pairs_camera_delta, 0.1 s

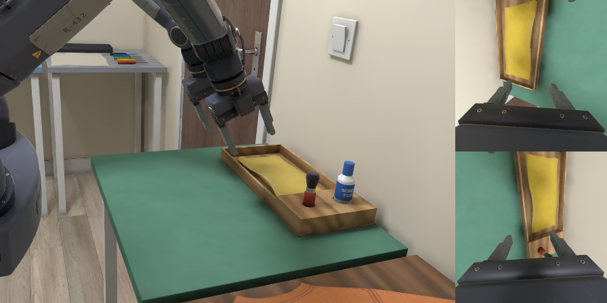R 50 -26 956, 34 80 49, 86 -48 19, 80. L -10 -82 1089, 33 81 49, -86 47 -19, 80. Base. Camera 455, 8 -93 -36

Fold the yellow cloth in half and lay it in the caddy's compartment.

R: position x=-13 y=-17 z=-13 rotation rx=-0.2 ry=-0.1 rz=+0.4 | L: position x=-13 y=-16 z=-13 rotation rx=-0.1 ry=-0.1 rz=+0.3 grip=+2 | base forward=+0 left=+0 turn_left=+0.0
